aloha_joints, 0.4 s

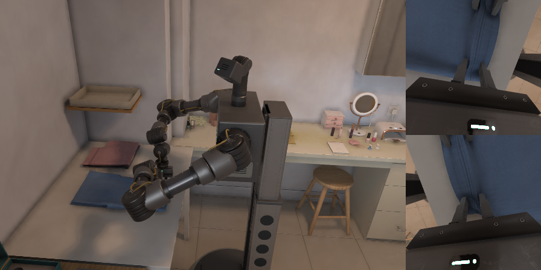R joints 70 25 -98 113 -66 -21 80, 398 -85 39, -1 26 -97, 100 3 0, 27. L joints 64 21 -91 111 -66 -24 82, 393 34 40, 0 -35 -94, -100 -3 1, 28. Torso joints 750. Base. Camera 152 1264 1062, 3 -89 -46, -100 -5 3
[1.126, 0.372, -1.594, 1.937, -1.153, -0.421, 1.427, 0.25, 1.229, 0.431, -1.713, 1.973, -1.149, -0.365, 1.403, 0.25, 0.750, 0.000, 0.000, 0.000]

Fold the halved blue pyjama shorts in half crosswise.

[1.127, 0.363, -1.598, 1.923, -1.160, -0.419, 1.428, 0.21, 1.223, 0.433, -1.714, 1.960, -1.142, -0.363, 1.384, 0.20, 0.749, 0.000, 0.000, 0.000]
